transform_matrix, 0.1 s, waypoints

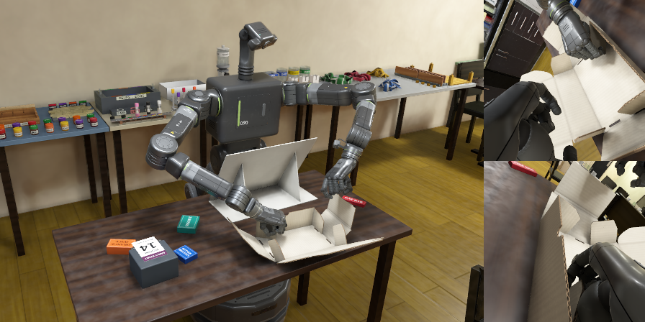R 480 -120 22, 2 22 -97, 37 90 21, 0, tips 8 38 104, 21 47 105, 6 45 63, -11 43 56, -22 41 51. L 570 65 170, 29 3 -96, 0 100 3, 29, tips 16 -17 108, 16 -77 109, 6 -44 74, -10 -40 66, -21 -39 59. Base. Camera 1576 -886 885, -80 45 -40, 48 88 3
right matrix: -0.928 0.372 0.021 0.480 0.367 0.903 0.222 -0.120 0.064 0.214 -0.975 0.022; gripper: 0.000; thumb: 0.008 0.038 0.104; index: 0.021 0.047 0.105; middle: 0.006 0.045 0.063; ring: -0.011 0.043 0.056; little: -0.022 0.041 0.051
left matrix: -0.956 0.002 0.294 0.570 0.011 0.999 0.032 0.065 -0.294 0.034 -0.955 0.170; gripper: 0.029; thumb: 0.016 -0.017 0.108; index: 0.016 -0.077 0.109; middle: 0.006 -0.044 0.074; ring: -0.010 -0.040 0.066; little: -0.021 -0.039 0.059
base: 0.000 0.000 0.000

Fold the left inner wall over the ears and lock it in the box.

right matrix: -0.930 0.367 0.019 0.478 0.362 0.905 0.223 -0.120 0.064 0.214 -0.975 0.014; gripper: 0.001; thumb: 0.019 0.046 0.101; index: 0.021 0.043 0.102; middle: 0.006 0.046 0.064; ring: -0.010 0.042 0.056; little: -0.022 0.042 0.051
left matrix: -0.948 0.011 0.318 0.596 0.022 0.999 0.030 0.051 -0.317 0.036 -0.948 0.160; gripper: 0.026; thumb: 0.016 -0.020 0.108; index: 0.017 -0.074 0.108; middle: 0.006 -0.044 0.073; ring: -0.010 -0.040 0.065
base: 0.000 0.000 -0.001
